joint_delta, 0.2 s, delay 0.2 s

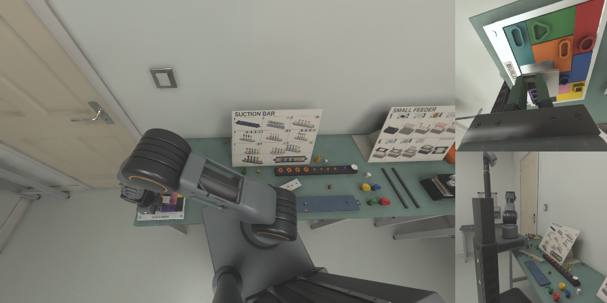R joints -61 47 104 1 29 -11, 279 390 55, -1 -1 -100, 95 -32 -1, 19. Torso joints 571. Base. Camera 7 146 785, 52 -16 -84, -30 -95 0

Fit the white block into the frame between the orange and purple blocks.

R496506493503497468481 B500500500
